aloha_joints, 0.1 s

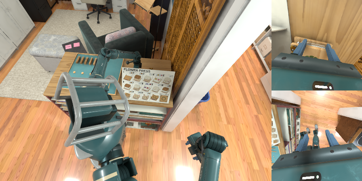R joints 133 51 -112 103 -62 96 49, 421 -245 1243, 0 0 -100, -1 -100 0, 58. L joints 84 70 -113 66 101 -63 -34, 440 557 910, 0 -1 -100, 48 88 -1, 65. Torso joints 497. Base. Camera 124 -237 1952, 19 49 -85, 94 -35 1
[1.463, 1.214, -1.968, 1.155, 1.757, -1.102, -0.599, 0.59, 2.316, 0.883, -1.958, 1.795, -1.083, 1.673, 0.858, 0.53, 0.497, 0.000, 0.000, 0.000]

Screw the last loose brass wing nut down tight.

[1.463, 1.214, -1.967, 1.156, 1.757, -1.100, -0.597, 0.59, 2.316, 0.884, -1.958, 1.796, -1.083, 1.673, 0.858, 0.53, 0.497, 0.008, -0.004, 0.005]
